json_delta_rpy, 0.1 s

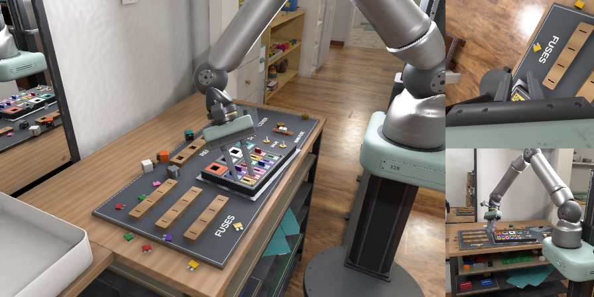R 367 -325 98, 22 49 -85, 56 -77 -30, 26. Base. Camera 948 -71 521, -77 -41 -49, -47 88 0

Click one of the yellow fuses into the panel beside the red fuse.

{"arm": {"position": {"x": 13.0, "y": 3.7, "z": -1.5}, "rotation": {"roll": 1.0, "pitch": -3.8, "yaw": 1.1}}}
